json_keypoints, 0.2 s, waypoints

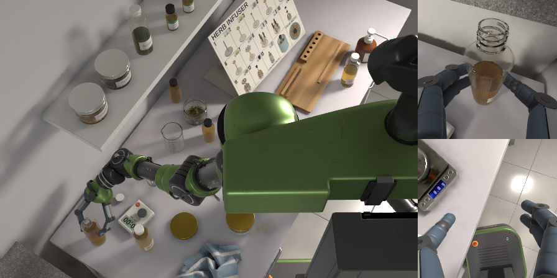R 393 -59 50, 45 0 -89, -9 -99 -4, 100, tips 0 -59 146, 12 58 147, -12 58 147. L 167 707 83, -84 20 -50, 23 97 0, 42, tips 0 29 144, 12 -30 146, -12 -30 146. Base. Camera -367 270 1588, 49 4 -87, 1 -100 -5
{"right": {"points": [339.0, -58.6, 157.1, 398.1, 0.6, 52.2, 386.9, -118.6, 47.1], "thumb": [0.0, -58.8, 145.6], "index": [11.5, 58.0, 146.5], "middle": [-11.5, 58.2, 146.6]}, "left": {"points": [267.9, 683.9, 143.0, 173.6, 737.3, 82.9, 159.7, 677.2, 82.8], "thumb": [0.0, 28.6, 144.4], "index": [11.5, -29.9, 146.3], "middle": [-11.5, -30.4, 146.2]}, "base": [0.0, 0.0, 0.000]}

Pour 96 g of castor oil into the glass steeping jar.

{"right": {"points": [338.8, -59.1, 156.5, 397.8, 0.7, 52.0, 387.2, -118.4, 46.4], "thumb": [0.0, -59.0, 144.9], "index": [11.5, 58.1, 146.0], "middle": [-11.5, 57.6, 146.3]}, "left": {"points": [277.6, 664.6, 195.4, 181.7, 711.0, 135.4, 171.1, 665.0, 135.4], "thumb": [0.0, 4.0, 135.2], "index": [11.5, -8.1, 140.3], "middle": [-11.5, -7.5, 140.2]}, "base": [-0.3, 0.6, -0.001]}
